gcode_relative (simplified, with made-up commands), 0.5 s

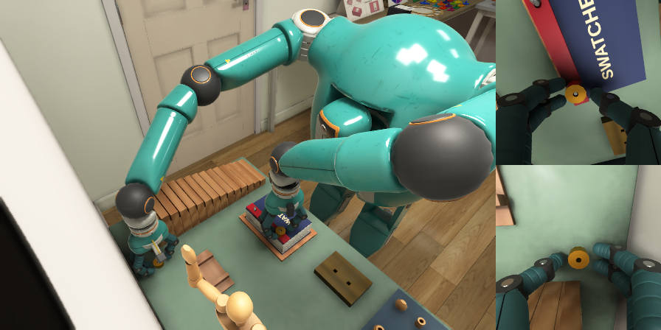R 614 -151 777, 1 -2 -100, 100 0 1, 34, tips 0 -26 145, 12 25 146, -12 25 147. L 338 3 834, -1 1 -100, -91 40 1, 29, tips 0 23 145, 12 -23 147, -12 -22 147. Base. Camera 678 306 1472, -45 -58 -68, -78 62 -1

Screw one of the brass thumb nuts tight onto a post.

T1 G91 G1 X0.0 Y0.0 Z0.0 A0.0 B0.0 C0.0 S34.6
T1 M100 (index) 0.0 -1.4 -0.1
T2 G91 G1 X1.2 Y-1.7 Z0.1 A0.0 B-0.3 C57.6 S28.8
T2 M100 (thumb) 0.0 1.2 0.0
T2 M100 (index) 0.0 0.5 -1.0
